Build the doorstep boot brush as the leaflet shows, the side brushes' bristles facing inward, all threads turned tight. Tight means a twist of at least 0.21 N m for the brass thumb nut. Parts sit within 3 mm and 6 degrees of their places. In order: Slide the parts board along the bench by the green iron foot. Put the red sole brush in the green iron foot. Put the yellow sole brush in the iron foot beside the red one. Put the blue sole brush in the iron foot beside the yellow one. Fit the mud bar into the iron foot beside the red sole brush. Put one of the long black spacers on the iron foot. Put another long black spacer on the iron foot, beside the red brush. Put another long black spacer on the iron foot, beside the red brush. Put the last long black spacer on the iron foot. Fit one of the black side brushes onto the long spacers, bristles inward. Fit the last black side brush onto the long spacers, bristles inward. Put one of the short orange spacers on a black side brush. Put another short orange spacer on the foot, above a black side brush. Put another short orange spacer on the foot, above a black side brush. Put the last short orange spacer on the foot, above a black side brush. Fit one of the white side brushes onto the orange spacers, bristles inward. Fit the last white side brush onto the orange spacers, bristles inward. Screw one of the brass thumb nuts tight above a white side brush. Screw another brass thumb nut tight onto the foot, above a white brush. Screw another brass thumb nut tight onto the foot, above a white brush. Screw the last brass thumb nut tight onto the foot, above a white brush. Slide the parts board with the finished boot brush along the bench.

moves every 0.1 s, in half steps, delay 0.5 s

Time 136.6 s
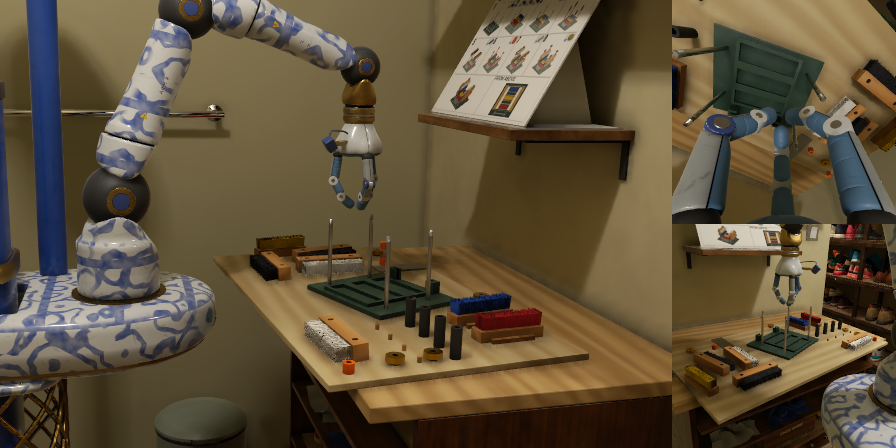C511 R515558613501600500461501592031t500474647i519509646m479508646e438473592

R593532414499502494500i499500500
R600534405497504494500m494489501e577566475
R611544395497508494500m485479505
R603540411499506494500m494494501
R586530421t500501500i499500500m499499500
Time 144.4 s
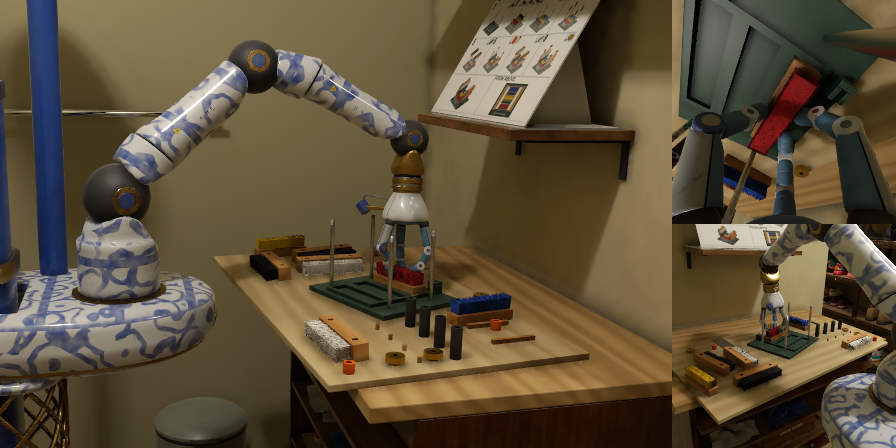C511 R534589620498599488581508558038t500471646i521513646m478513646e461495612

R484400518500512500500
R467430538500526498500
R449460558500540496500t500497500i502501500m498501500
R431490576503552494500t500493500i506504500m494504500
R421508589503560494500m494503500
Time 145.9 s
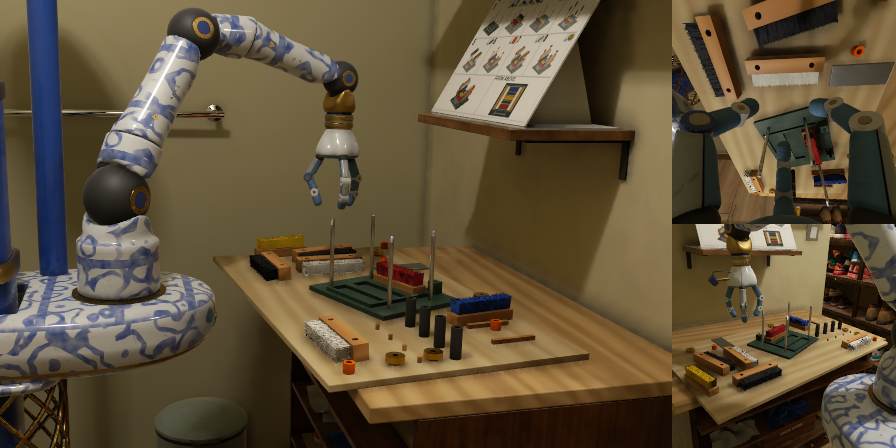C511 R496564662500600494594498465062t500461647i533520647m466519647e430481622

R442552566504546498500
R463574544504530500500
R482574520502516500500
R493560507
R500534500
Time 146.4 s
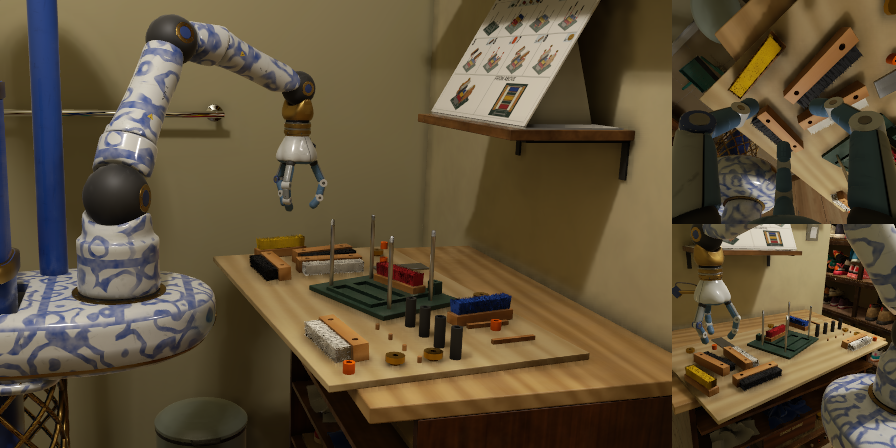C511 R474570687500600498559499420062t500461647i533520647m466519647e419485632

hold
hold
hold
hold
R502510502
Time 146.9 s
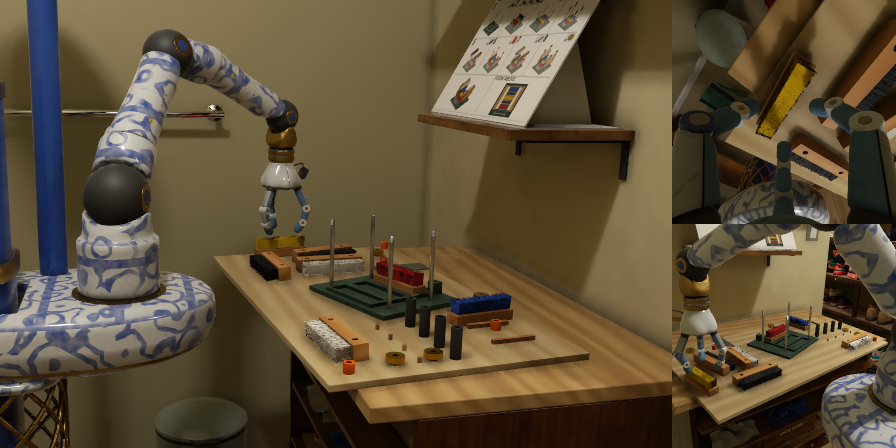C511 R469586693500600499547499412062t500461647i533520647m466519647e417491639

R504522502t500503500i498498500m503499500
R504530502t500505500i496497500m505498500
R504526500t500505500
R502516500t500505500i496498500m505497500
Rt500505500i496498500m504497500
Rt500505500i496498500m504497500
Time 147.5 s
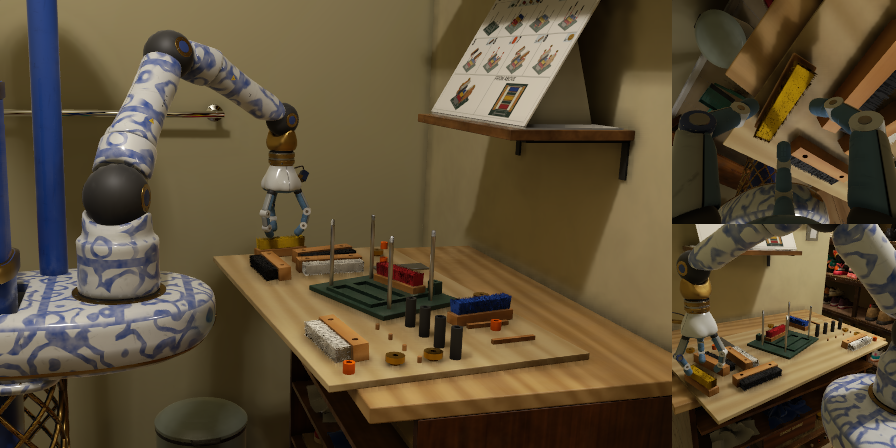C511 R469588693500600500547500412062t500461647i533520647m466519647e418491640

Rt500505500i496498500m505497500
Rt500505500i496498500m505497500
Rt500505500i496498500m505497500
Rt500501500i496497500m505497500
Ri496497500m500500499
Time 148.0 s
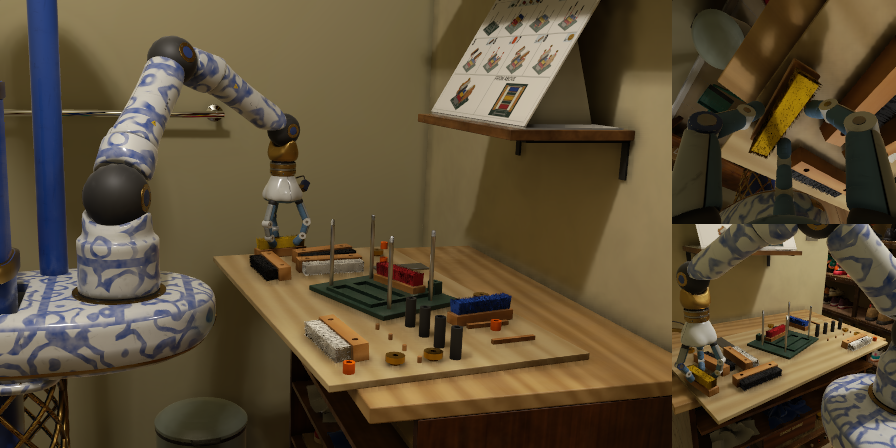C511 R469592693500600500547500412047t500470647i528516647m473516647e418493641

Ri495497500
Ri495497500
Ri495496499m499500500
Ri495496499
Rt500504498i497497498m502498499
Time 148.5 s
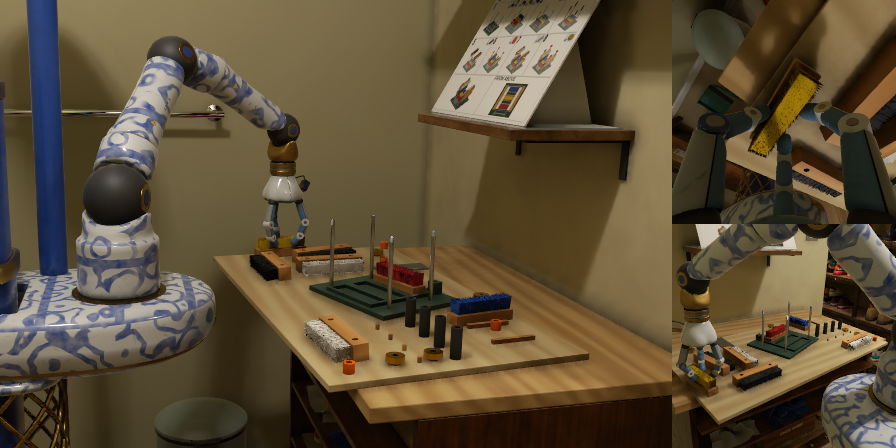C511 R469592693500600500547500412036t500474647i523514647m479513647e418493641

Rt500508497i494495496m506496497
Rt500511496i490493495m510494496
R500494500
R500474500t500511496i493492496m505495498
R500446500i496491497m502495499
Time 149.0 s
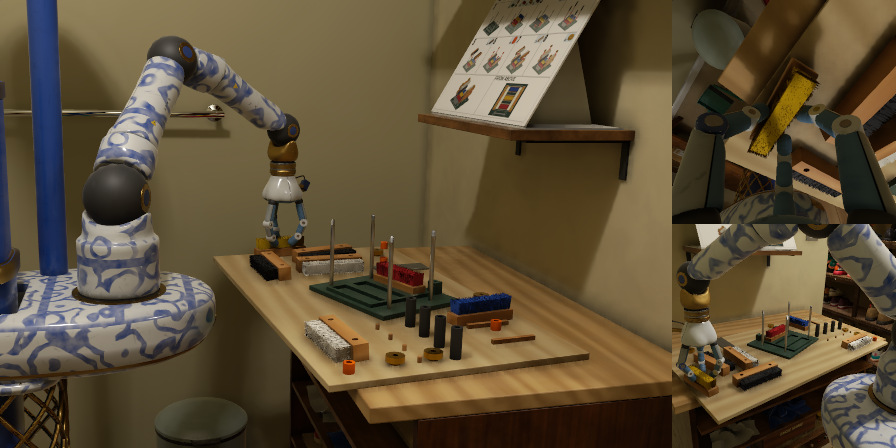C511 R469592693500600500547500412034t500473647i518512647m477514646e418493641

R500412498t500510497m501495499
R502388496500498500500
R508384487500492502500i497490497m501494499
R517396474500484502500
R534422450500470502500
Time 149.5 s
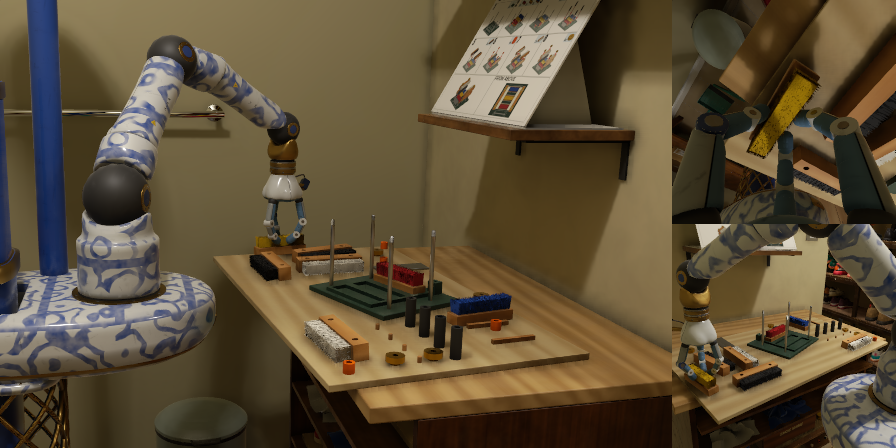C511 R469589694500600500547500412027t500474647i513512645m484512644e418491640

R549448429498458502500t500511496i498491498m500495499
R561470409498446502500
R569484395500438502500e524478452
R572488388500434502500i493494496m505496498
R571490390500432502500
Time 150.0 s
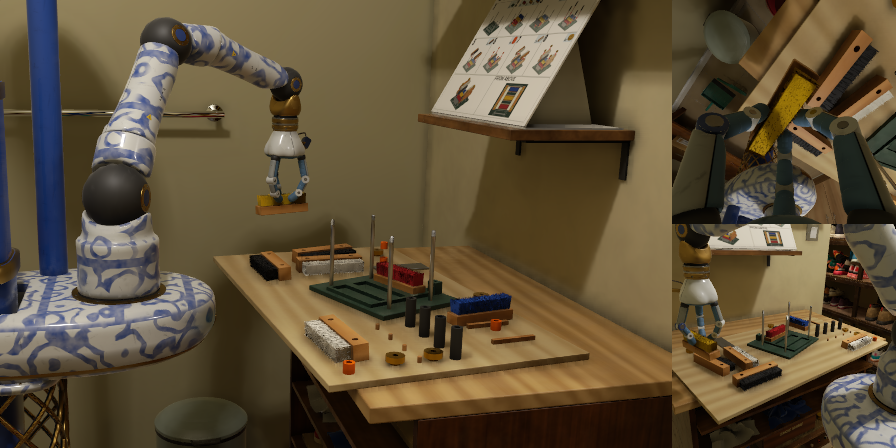C511 R472562690500600500555500416027t500473647i514510645m483511645e419482629

R573490390500432502500
R571490390500432502500
R572490388500432502500i495492496m503495498
R571490390500432502500
R573490390500432502500
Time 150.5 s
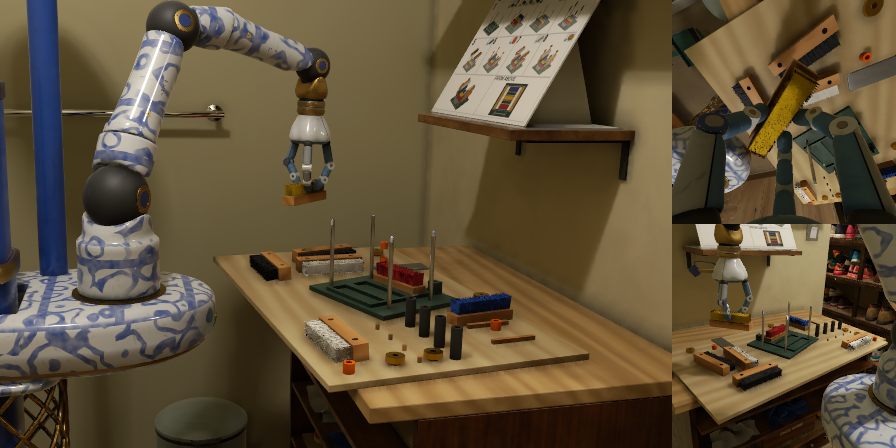C511 R489556664498600499589501455026t500474647i513511645m484511645e426477617

R571492392500434502500i497492497
R566506401500440502500
R556522416500448502500
R539552440500462500500
R525580463500476500500
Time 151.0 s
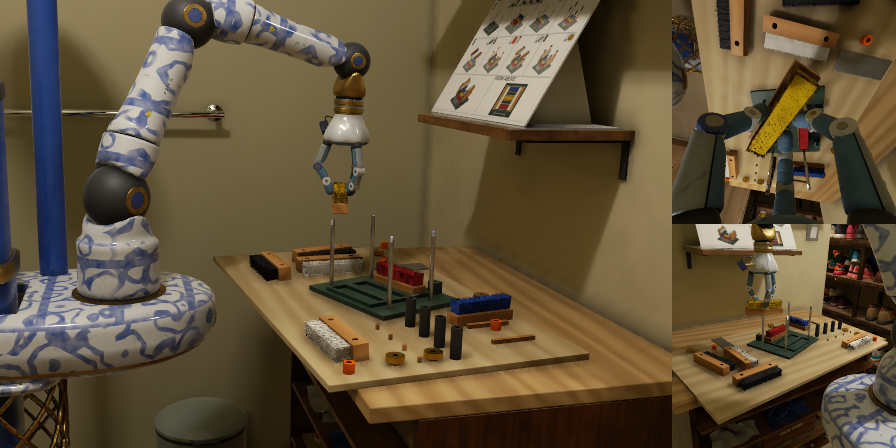C511 R508553635497600499599503514025t500474647i512511645m485511644e436476607

R510604483500488500500e528522515
R503614494
R498596500i497491497m502494498
R498568500
R500534502
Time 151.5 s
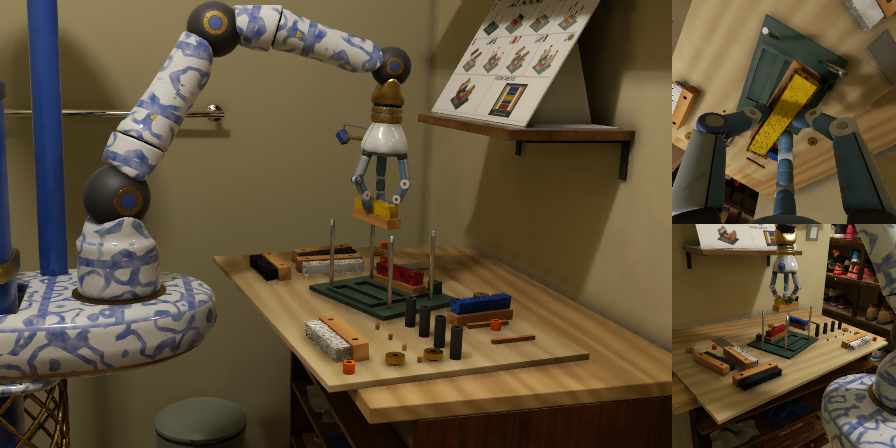C511 R522560614496600498583505556025t500474647i512511645m485511644e447481604

hold
hold
hold
hold
Ri498491498
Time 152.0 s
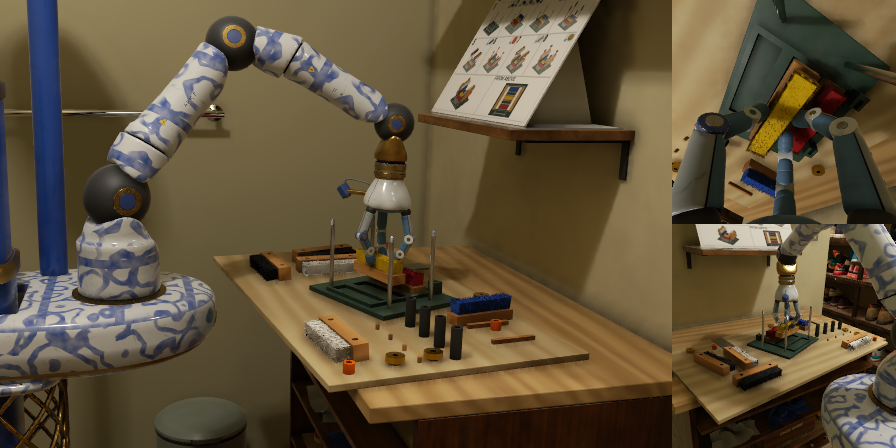C511 R523584612496600497581505559025t500474647i512511645m485511644e453486607

R500504500498500500500
R500516500494498499500
R502524502494496499500
R500524502
R500516500
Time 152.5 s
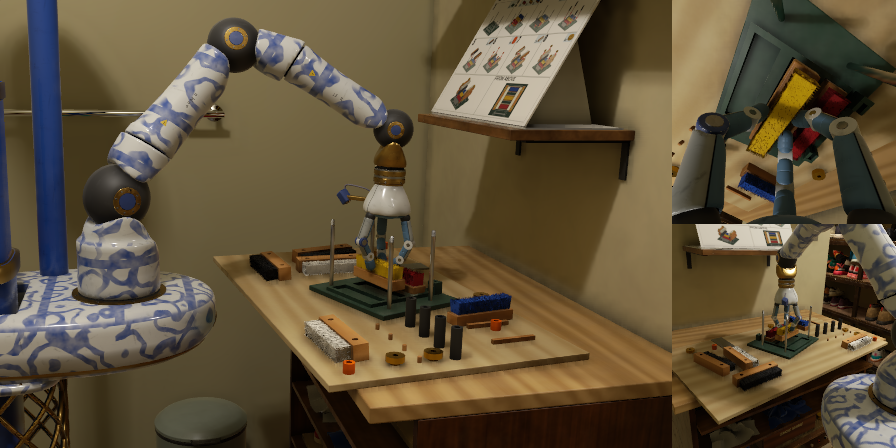C511 R523584612496600497581505558025t500474647i513511645m485511644e453486607

R500506500
hold
Ri498491497m501494498
hold
Rt500506498i499496499m500497499
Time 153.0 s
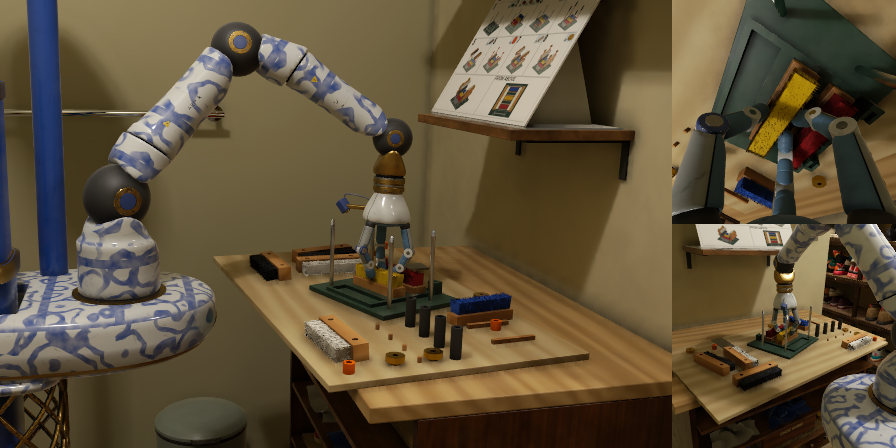C511 R523589612496600494580507560025t500474647i513511645m485511644e454488609

Rt500501500i500500501m500500501
R500498500t500499500i501501500m499501500
Rt500499500i502501500m498501500
R500486500t500498500i503501500
R500468500t500498499i503501500m497501500
R500438500t500495499i510504500m493503501
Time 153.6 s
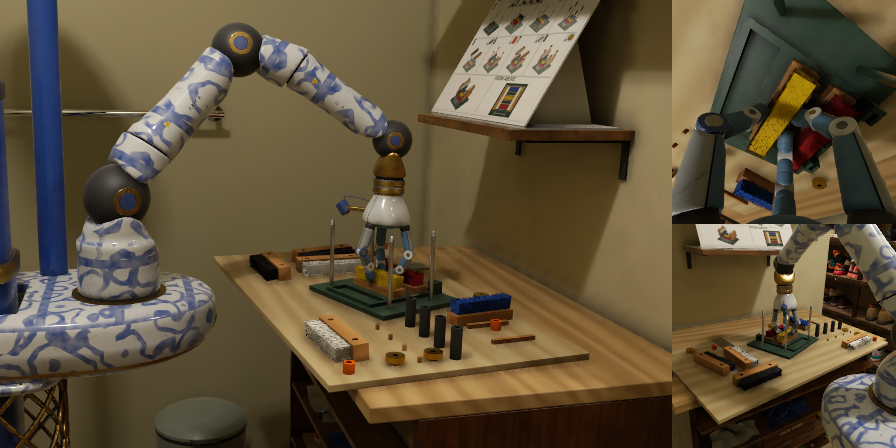C511 R523589613496600494580506560026t500473647i513511645m485511644e454488609

R500408498t500497500i511504501m492503502
R500388498t500499500i509503501m493503502
R500382498t500501500i505501501m495502501
R507392493500494500500
R516414484500482500500
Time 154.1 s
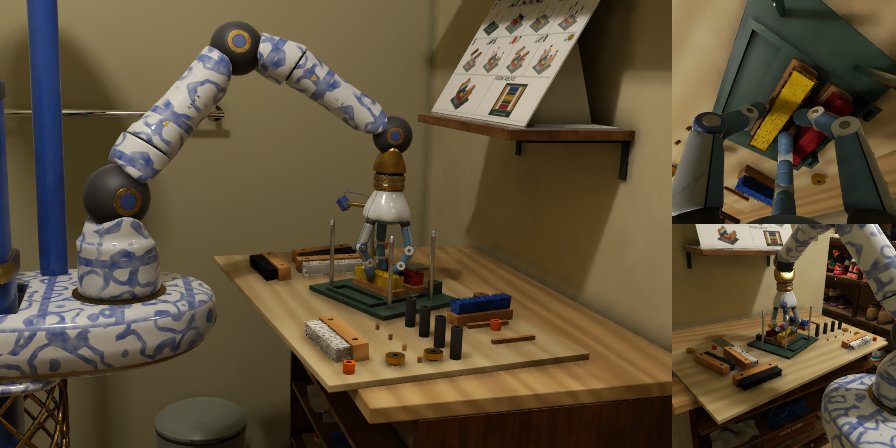C511 R524586613496600494580506560032t500470647i515512646m483512644e453487609

R530446471502466502500i501500500
R545480457504450502500
R559512444504434500500t500495500i505503500m495502501e548526482
R570536432504420498500t500493500i507504500m493503501e559534475
R575548428506412499500m494503500e566542466
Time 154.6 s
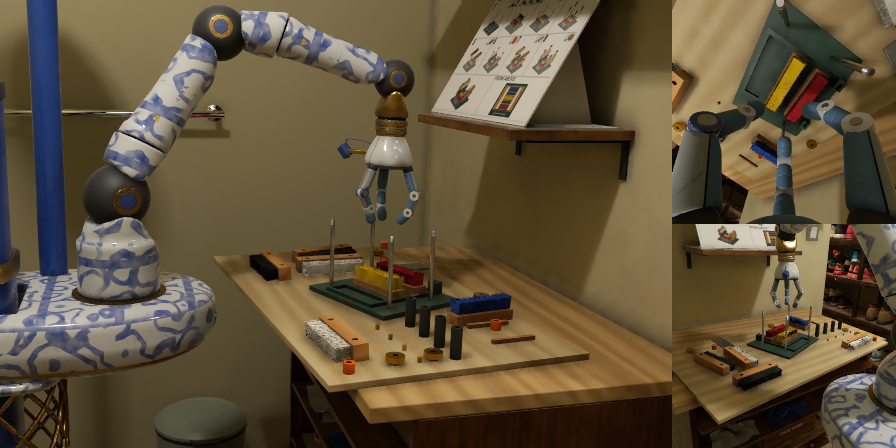C511 R524557612497600495578505562047t500468647i526516647m473516646e447480603

R579552425506410499500
R575556426504414496500
R571560430503420494500
R557570444503434494500
R541584462502454496500
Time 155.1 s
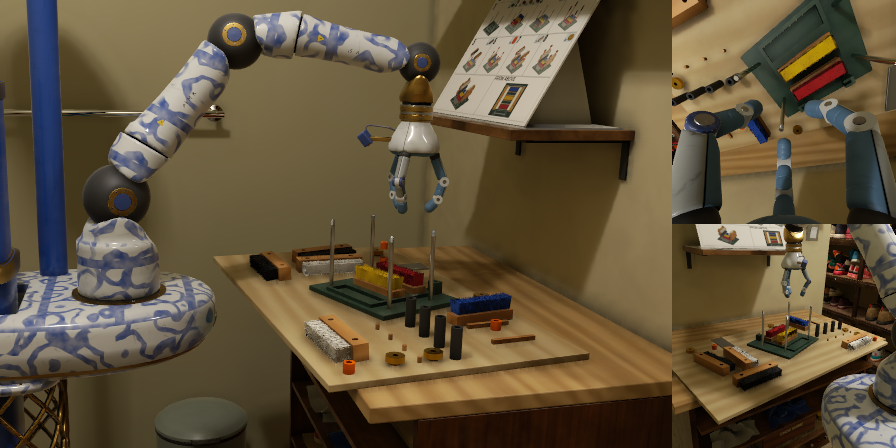C511 R538557598499600496533504594058t500463647i532518647m468518647e460488596

R522584480500474498500
R509570491500488498500
R502544498
R500518500
hold
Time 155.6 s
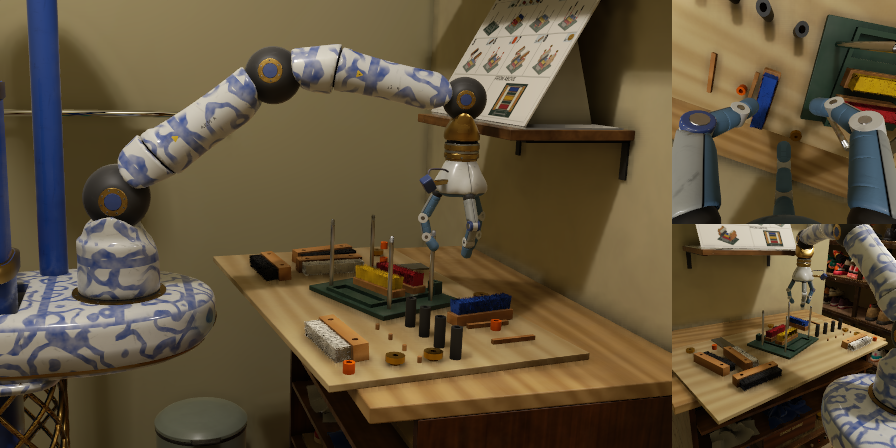C511 R556573582501600500466500594062t500461647i534520647m466519647e475502585

hold
hold
hold
R500522498
R502542498500498500500t500504500i497498500m502499500
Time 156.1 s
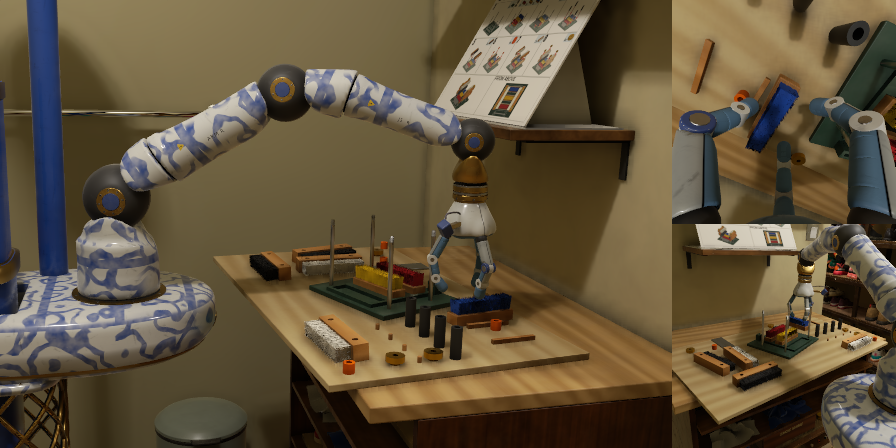C511 R558586580502600501458500591062t500461647i534520647m466519647e477505584

R506542499500498502500t500506500i496497500m504498500
R506526501498500504500t500506500i495497500m504498500
R504512500498500504500t500506500i495497500m504498500
Rt500506500i495497500m504498500
Rt500506500i495497500m504498500
Rt500506500i495497500m504498500
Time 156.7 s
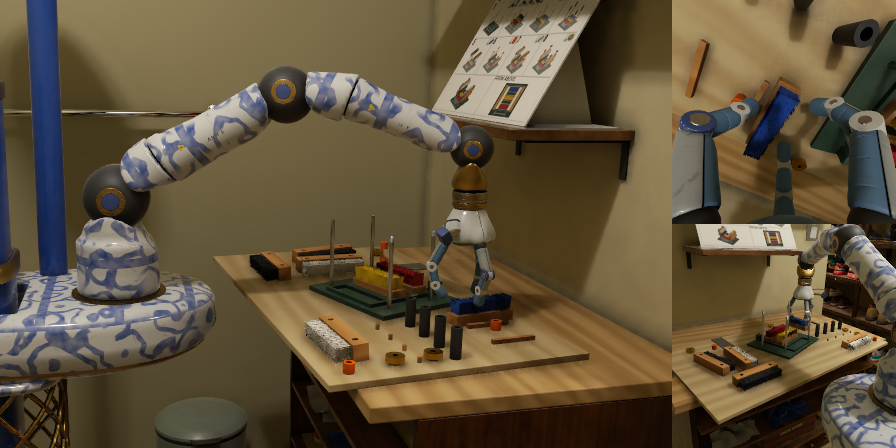C511 R558591580502600501457500590059t500463647i533519647m467519647e479508584

Rt500506500i495497500m504498500
Rt500501500i495497500m504498500
Ri500500499m504497500
Rt500500499i501500499m504497500
Rm504497500
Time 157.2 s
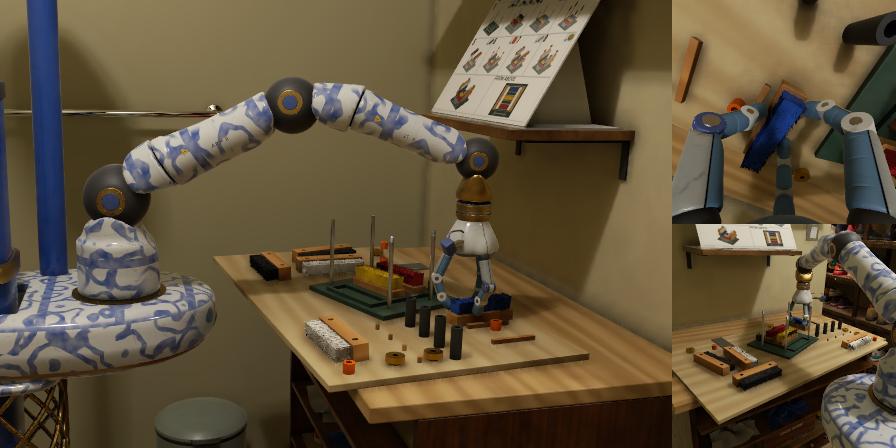C511 R559594580500600500457500590044t500472647i526515647m473516646e480510585

R500500500m505496499
Rm505496499
Rm505496499
Rt500503499i498499500m502498499
Rt500507498i494496498m505496497
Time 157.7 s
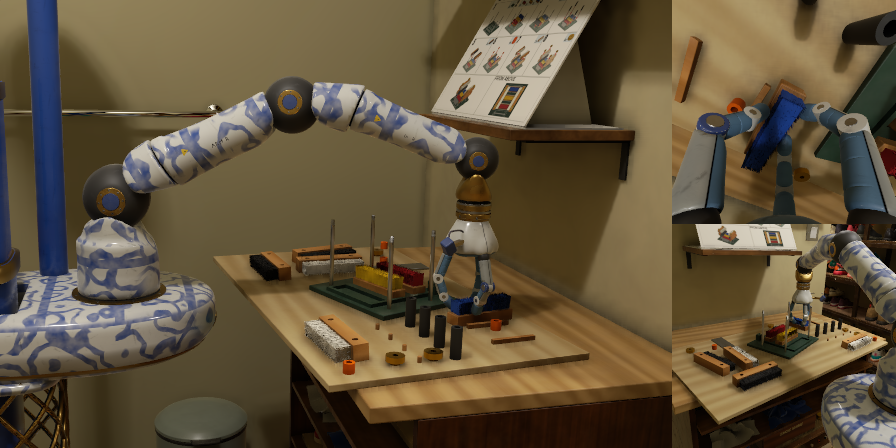C511 R559594580500600500457500590037t500474647i523514646m478514647e480510585

Rt500511496i490494496m509493495
Ri491494496m509493495
R496492500500500496500t500511496m508492496
R494482499501500494500i497494499m506492497
R494466499t500510496i498494499m505492497
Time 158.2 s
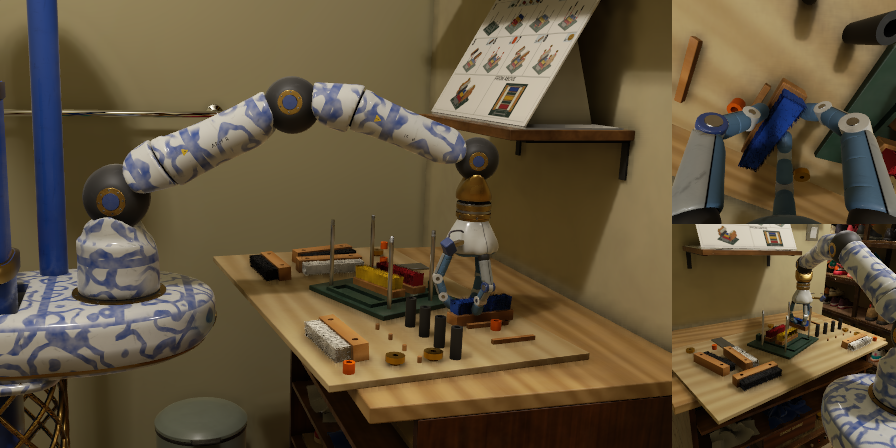C511 R559594580500600500457500590035t500473647i523514646m481512647e480510585

R498450500i499494499m504491497
R500422498i495495497m507493496
R500394498
R498380500500502500500
R493382505500506500500
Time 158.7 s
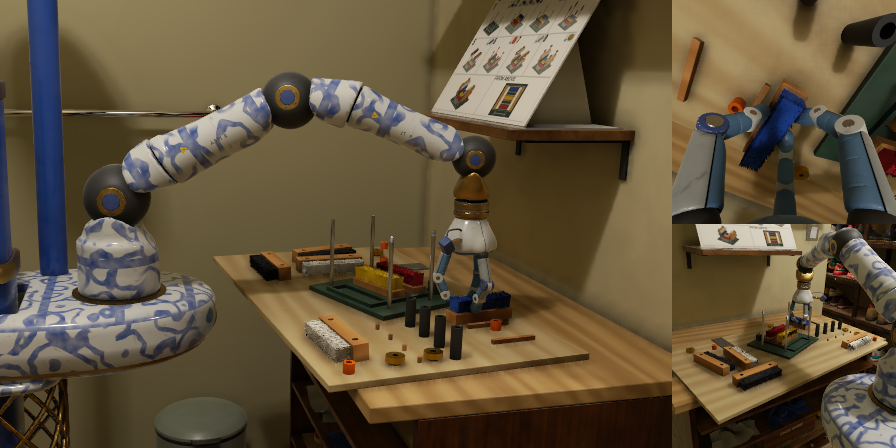C511 R558591580502600500457501590028t500475647i517512645m485512645e478506585

R478398516500518502500
R459420525500532502500
R435448541500552502500e441436537
R415472552500570504500
R400490565500582504500
